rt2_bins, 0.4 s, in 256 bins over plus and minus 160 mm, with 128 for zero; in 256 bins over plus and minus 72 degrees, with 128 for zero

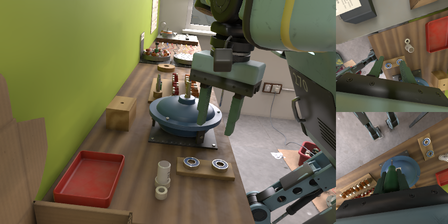R 336 -32 228, -1 0 -100, 26 96 0, 27. L 400 268 183, 1 0 -100, 87 -50 1, 45. Base. Camera 484 689 387, 1 -91 -42, -99 -5 9

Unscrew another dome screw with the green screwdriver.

0 128 129 137 128 128 45 255 128 128 128 128 128 128 151 128 128 128
